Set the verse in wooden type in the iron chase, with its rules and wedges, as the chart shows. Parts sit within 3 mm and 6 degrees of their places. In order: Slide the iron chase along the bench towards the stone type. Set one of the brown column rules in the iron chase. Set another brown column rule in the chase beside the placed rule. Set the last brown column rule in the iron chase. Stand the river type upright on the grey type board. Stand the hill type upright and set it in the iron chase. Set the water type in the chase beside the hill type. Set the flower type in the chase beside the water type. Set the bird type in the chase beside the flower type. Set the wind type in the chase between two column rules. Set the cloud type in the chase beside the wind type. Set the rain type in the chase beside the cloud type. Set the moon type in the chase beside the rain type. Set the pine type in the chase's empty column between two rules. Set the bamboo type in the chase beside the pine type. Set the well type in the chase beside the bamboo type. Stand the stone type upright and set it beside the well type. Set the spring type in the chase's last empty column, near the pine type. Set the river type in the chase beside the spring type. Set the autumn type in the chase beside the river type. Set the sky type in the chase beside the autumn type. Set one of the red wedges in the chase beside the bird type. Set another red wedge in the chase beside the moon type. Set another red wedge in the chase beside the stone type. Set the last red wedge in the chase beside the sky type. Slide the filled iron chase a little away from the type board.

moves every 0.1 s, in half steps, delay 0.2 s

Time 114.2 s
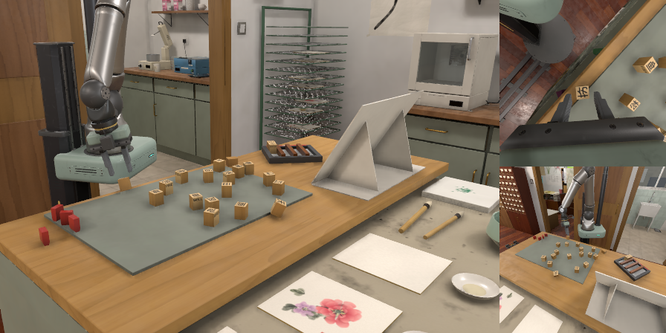C518 R412607554520597510597479509042e405477603

R506524503
R504514502
hold
hold
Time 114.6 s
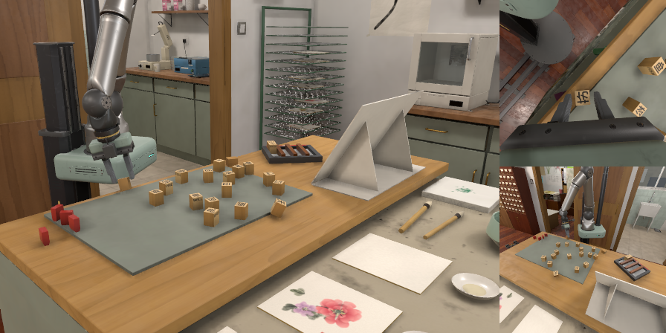C518 R414612555520597511597479509042e411479598

hold
R500500500500500500460
R500500500500500500460
R500500500500500500472
hold
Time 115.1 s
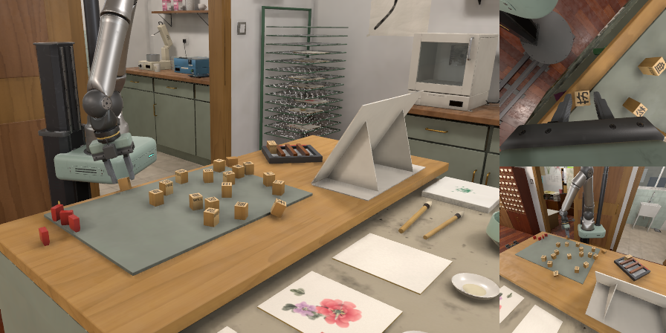C518 R414612555520597511597479509028e411480598

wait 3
Re486496495
Re472494494
Re472494494
hold
